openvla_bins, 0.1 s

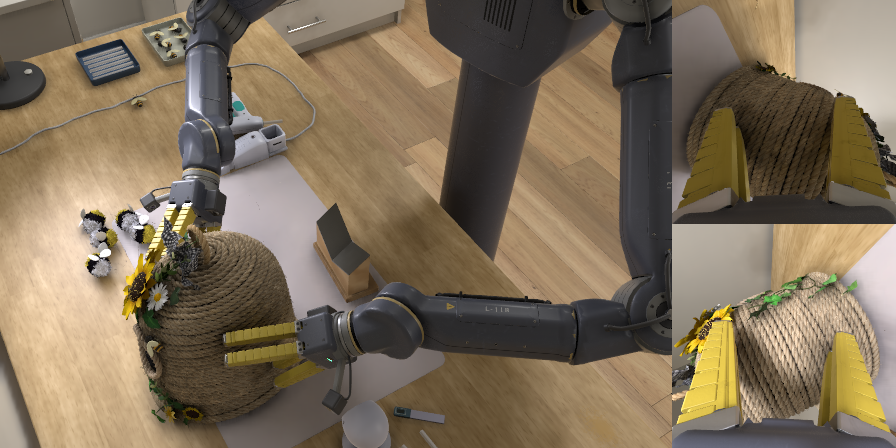R -245 86 1205, -9 94 -32, 40 33 86, 110. L -126 206 1095, -89 31 33, -44 -38 -81, 110. Camera 1089, 0 -67 -75

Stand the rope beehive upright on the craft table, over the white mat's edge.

128 129 129 128 128 128 255 128 129 128 128 128 128 255
